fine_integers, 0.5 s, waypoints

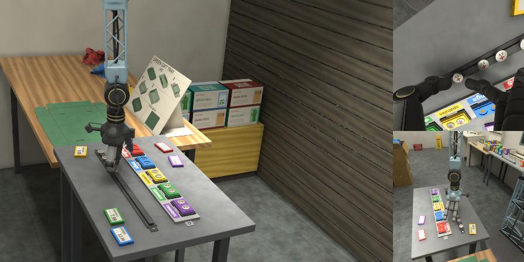R 567 -229 31, 2 2 -100, 73 68 3, 25, tips 0 -25 158, 30 123 159, 0 23 160, -30 124 157. Camera -316 -1491 846, 65 65 -39, 73 -68 10
56711,-22888,3069,12556,28650,453,2490,0,-2536,15764,3034,12263,15891,0,2284,16024,-3034,12437,15669

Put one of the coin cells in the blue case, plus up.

56669,-22838,1956,12564,28650,450,1973,0,-2186,15764,3034,12539,15618,0,1934,16024,-3034,12377,15736
